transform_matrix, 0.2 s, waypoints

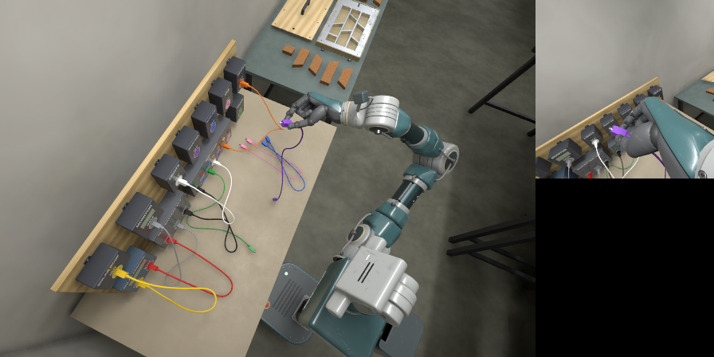R 433 -253 621, 45 70 -55, 84 -53 1, 1, tips 17 35 124, 16 58 125, 7 45 63, -10 44 56, -22 42 51. Base. Camera 277 153 1211, 17 -37 -91, -81 -58 9
matrix: 0.287 0.845 0.452 0.433 0.471 -0.535 0.701 -0.253 0.834 0.011 -0.551 0.621; gripper: 0.001; thumb: 0.017 0.035 0.124; index: 0.016 0.058 0.125; middle: 0.007 0.045 0.063; ring: -0.010 0.044 0.056; little: -0.022 0.042 0.051
base: 0.000 0.000 0.000

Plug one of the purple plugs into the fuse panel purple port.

matrix: 0.292 0.844 0.451 0.422 0.474 -0.537 0.698 -0.248 0.830 0.010 -0.557 0.570; gripper: 0.000; thumb: 0.018 0.051 0.119; index: 0.019 0.042 0.118; middle: 0.007 0.045 0.062; ring: -0.010 0.044 0.055; little: -0.021 0.042 0.050
